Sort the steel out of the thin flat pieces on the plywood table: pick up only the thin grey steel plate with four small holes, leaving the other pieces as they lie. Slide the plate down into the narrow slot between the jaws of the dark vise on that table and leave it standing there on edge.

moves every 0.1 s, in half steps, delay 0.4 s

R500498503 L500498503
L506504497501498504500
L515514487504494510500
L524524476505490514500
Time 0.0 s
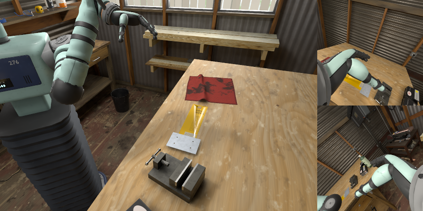C536 R360566340595513530527519406081t513490603i518589604m503590605e246589348 L480545392529549418405502468081t513510603i518411604m503411605e422581381

L530534468506488519500
L535544464507484520500
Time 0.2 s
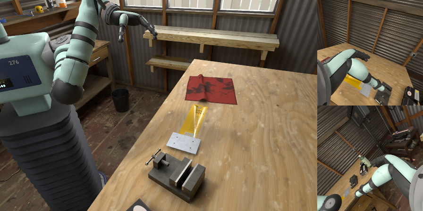C536 R360566340595513530527519406081t513490603i518589604m503590605e246589348 L481545391529550418406500467081t513510603i518411604m503411605e422581382

L539556463510480523500
L540566461511478522500e512550516
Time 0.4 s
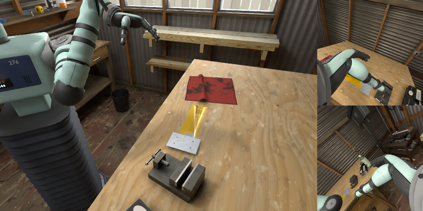C536 R360566340595513530527519406081t513490603i518589604m503590605e246589348 L483548389529553420407496464081t513510603i518411604m503411605e423584382

L542574463513474521500
L540582473513472518500
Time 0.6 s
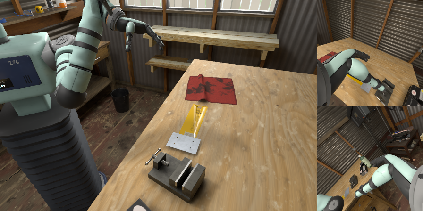C536 R360566340595513530527519406081t513490603i518589604m503590605e246589348 L487554384529558424410490458081t513510603i518411604m503411605e423588383

L535586482515472514500
L530590492515474511500
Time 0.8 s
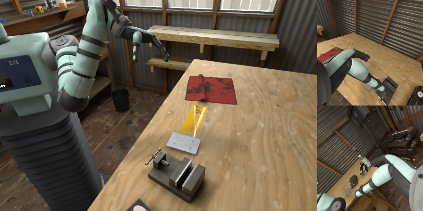C536 R360566340595513530527519406081t513490603i518589604m503590605e246589348 L492561380529564429415484450081t513510603i518411604m503411605e424593385

L527592500514474509500e501556528
L524594506514474506500e502558533
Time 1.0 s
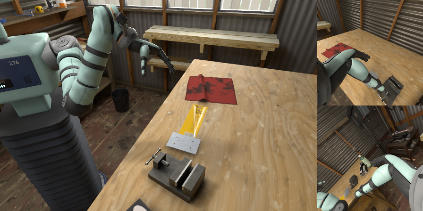C536 R360566340595513529527519406081t513490603i518589604m503590605e246589348 L496571376532570436422481440081t513510603i518411604m503411605e425598386

L522594510515476505500e500552530
L521590508517478504500e500544527
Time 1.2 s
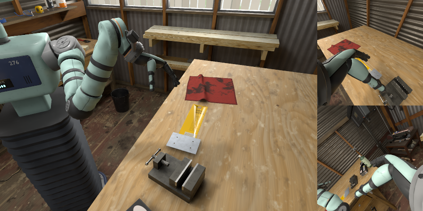C536 R360566340595513530527519406081t513490603i518589604m503590605e246589348 L500581375535575444430481431081t513510603i518411604m503411605e425604389

R500496503 L519584507515480502500e501536526
L518576505515482502500e502528523
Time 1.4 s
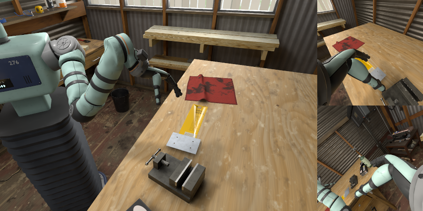C536 R360566340595513530527519406081t513490603i518589604m503590605e246588348 L503592376538579452438483424081t513510603i518411604m503411605e425610392

L515566502514484501500
L513556499513486499500
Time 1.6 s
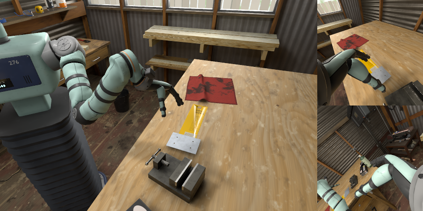C536 R360566340595513530527519406081t513490603i518589604m503590605e246589348 L505603377540582460445488418081t513510603i518411604m503411605e425615395

L511546498511490498500
L510538496509492498500
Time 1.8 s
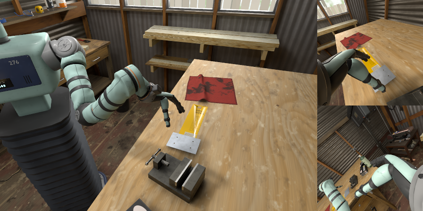C536 R360566340595513530527519406081t513490603i518589604m503590605e246588348 L508612377542585468451492413081t513510603i518411604m503411605e425619398

L506530497506494497500
L503516500503496497500
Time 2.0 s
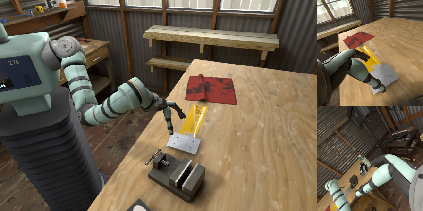C536 R360566340595513530527519406081t513490603i518589604m503590605e246588348 L509618377544586475456497410081t513510603i518411604m503411605e425620399

L501504501501498499500
hold
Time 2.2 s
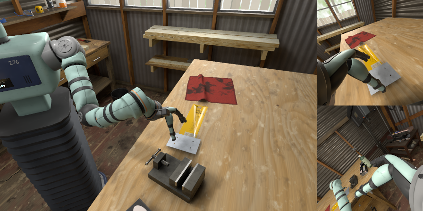C536 R360566340595513530527519406081t513490603i518589604m503590605e246588348 L511623377546587480459501409081t513510603i518411604m503411605e426621400

hold
hold
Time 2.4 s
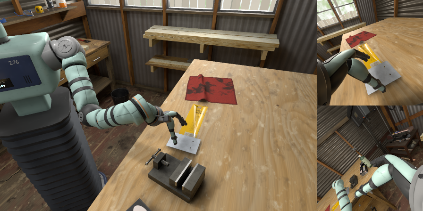C536 R360566340595513530527519406081t513490603i518589604m503590605e246588348 L511626376547587482460502408081t513510603i518411604m503411605e426622401

hold
L498496504
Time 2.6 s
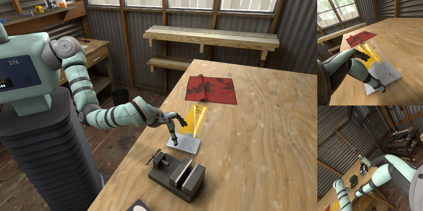C536 R360566340595513530527519406081t513490603i518589604m503590605e246588348 L511626377547587483461503408081t513510603i518411604m503411605e426621401

L498494504
hold
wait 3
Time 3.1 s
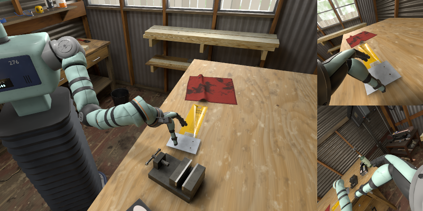C536 R360566340595513530527519406081t513490603i518589604m503590605e246588348 L511626377547587483461503408081t513510603i518411604m503411605e426622401

hold
hold
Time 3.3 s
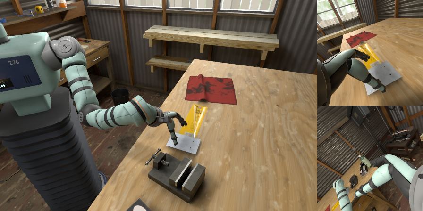C536 R360566340595513530527519406081t513490603i518589604m503590605e246588348 L511625377547587483461503408081t513510603i518411604m503411605e426621401

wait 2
L504508502
L506520500
L506522500
L506520500
L506518500
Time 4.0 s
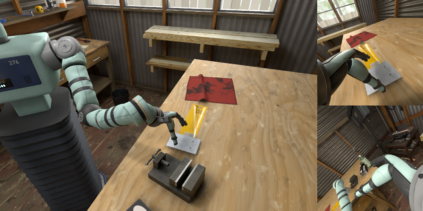C536 R360566340595513530527519406081t513490603i518589604m503590605e246588348 L511626377547587483461503408081t513510603i518411604m503411605e426622401

L504516502
L504514502
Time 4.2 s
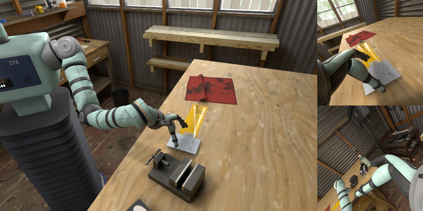C536 R360566340595513530527519406081t513490603i518589604m503590605e246588348 L512629376547587483461503408081t513510603i518411604m503411605e426622401

L504512502
L501508501
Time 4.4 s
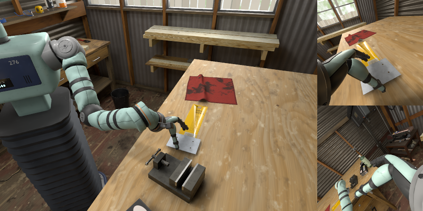C536 R360566340595513530527519406081t513490603i518589604m503590605e246588348 L513632376547587483461503408081t513510603i518411604m503411605e426623402

L501504501
L500502503
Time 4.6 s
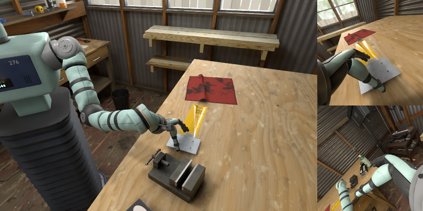C536 R360566340595513530527519406081t513490603i518589604m503590605e246588348 L513633376547587483461503408081t513510603i518411604m503411605e426623403

hold
hold
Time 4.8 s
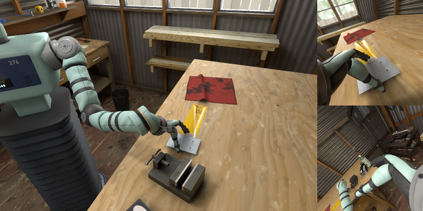C536 R360566340595513530527519406081t513490603i518589604m503590605e246588348 L514635376547587483461503408081t513510603i518411604m503411605e427624403

hold
Lt500495501i500505501m500506500
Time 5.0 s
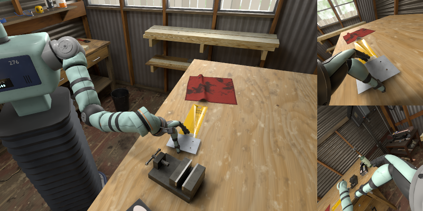C536 R360566340595513530527519406081t513490603i518589604m503590605e246588348 L514635376547587483461503408081t513510603i518411604m504411605e427624403

Lt500489501i500511501m500511500
Lt500489501i500512501m500512500
Lt500488500i500511500m499512500
Lt500502500i500511500m499500500
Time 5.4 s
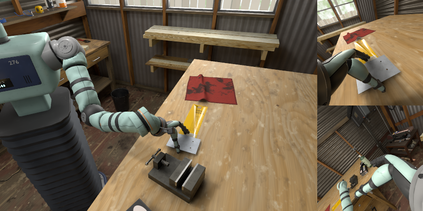C536 R360566340595513530527519406081t513490603i518589604m503590605e246588348 L514635376547587483460503408081t513509604i518412605m504411605e427624403

Lt499500500i500506500m500501500
Lt499490501i500501500m500502500
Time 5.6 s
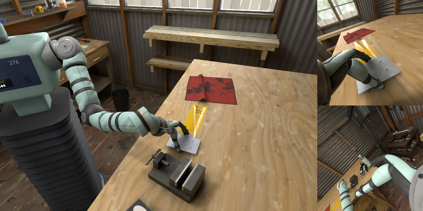C536 R360566340595513530527519406081t513490603i518589604m503590605e246588348 L514635376547587483461503408070t513502604i518421606m504418605e427624403

Lt500482501i500505500m500505500
Lt500477500i499509500m500507500
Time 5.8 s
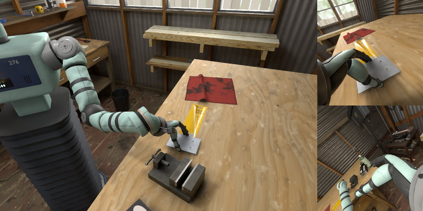C536 R360566340595513530527519406081t513490603i518589604m503590605e246588348 L514635376547587483461503408067t514502604i518426606m503419605e427624403

Lt500483500i499507500m500506500
L501500501t499486500i499508500
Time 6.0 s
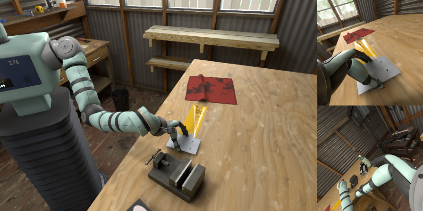C536 R360566340595513530527519406081t513490603i518589604m503590605e246588348 L514635376547587483461503408068t513503604i518427606m504419605e427624403

L501498501t499485499
L501494501i500509500m500506500
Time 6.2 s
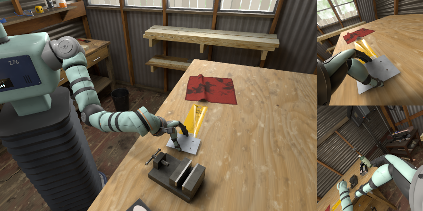C536 R360566340595513530527519406081t513490603i518589604m503590605e246588348 L514635376547587482461503408060t514496605i518427606m504420605e427624403

L500490503
L500484503
L500478503e507496499
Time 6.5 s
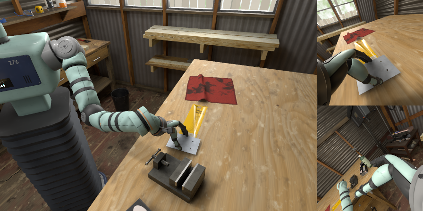C536 R360566340595513530527519406081t513490603i518589604m503590605e246588348 L514635376547587482460503408060t514496605i518427606m504420605e427624403

L498470504e509492498
L498466504
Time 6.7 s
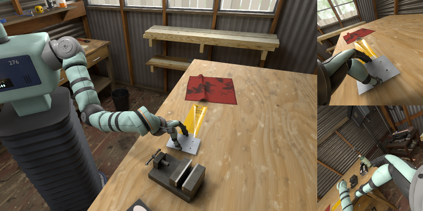C536 R360566340595513530527519406081t513490603i518589604m503590605e246588348 L514635376547587483460503408060t513496605i518427606m504420605e427623403

L499466501
L499470501
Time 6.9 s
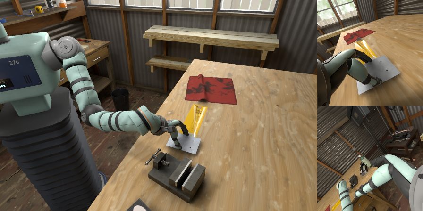C536 R360566340595513530527519406081t513490603i518589604m503590605e246588348 L514633376547587483460503408060t513496605i518427606m504420605e427623402

L499478501
L499488501
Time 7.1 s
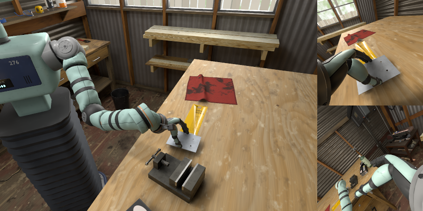C536 R360566340595513530527519406081t513490603i518589604m503590605e246588348 L514630376547587483461503408060t512496605i518427606m504420605e428622402

hold
hold
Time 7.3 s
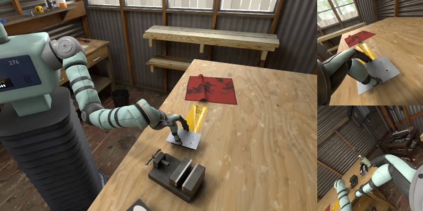C536 R360566340595513530527519406081t513490603i518589604m503590605e246588348 L514627376547587483461503408060t512496605i518427606m504420605e428620401

L499488501499510496500
L499482501496520493500
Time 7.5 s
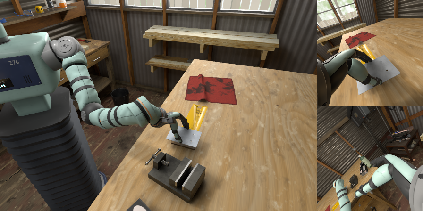C536 R360566340595513530527519406081t513490603i518589604m503590605e246588348 L514625376547587483460503408060t513496605i518427606m504420605e428620400

L497478500496528490500
L497476497498534489500
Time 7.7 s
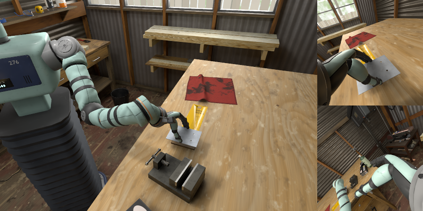C536 R360566340595513530527519406081t513490603i518589604m503590605e246588348 L514625376547587483461503408060t512496605i518427606m504420605e428620400

L499476496502538487500
L499476493505538485500
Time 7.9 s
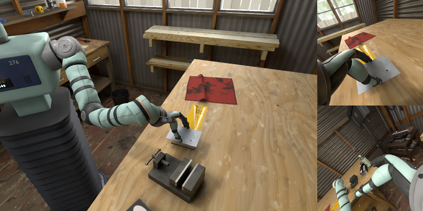C536 R360566340595513530527519406081t513490603i518589604m503590605e246588348 L514624375548586479456503410060t512496605i518427606m504420605e428622402

L499478493508536485500e516526539
L499480493509534486500e522520539
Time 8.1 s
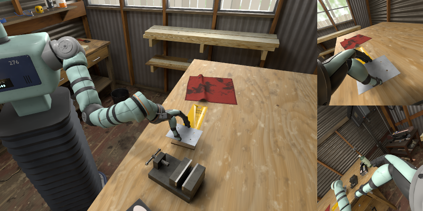C536 R360566340595513530527519406081t513490603i518589604m503590605e246588348 L514621375548583473446504416060t512496605i518427606m504420605e427625405

L499480493512534487500
L498480491516534485500
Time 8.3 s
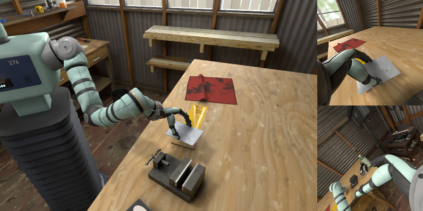C536 R360566340595513530527519406081t513490603i518589604m503590605e246588348 L514619374548581467434508425060t512496605i518427606m504420605e428629409

L498482491518534484500
L499482490516532485500
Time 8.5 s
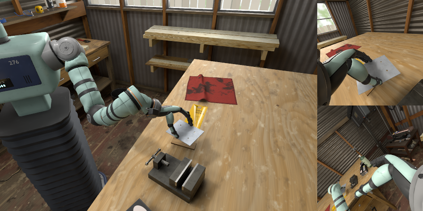C536 R360566340595513530527519406081t513490603i518589604m503590605e246589348 L513617373548580464426515435060t512496605i518427606m504420605e430631414

L499482490519530486500
L499484490521530484500
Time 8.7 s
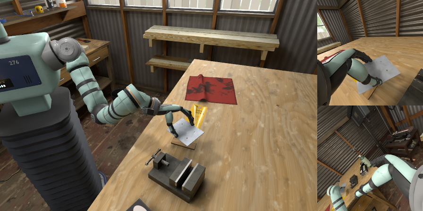C536 R360566340595513530527519406081t513490603i518589604m503590605e246588348 L513615371547580462419522446060t512496605i518427606m504420605e432633417

L498486489521530484500
L496486490521530484500e533496537
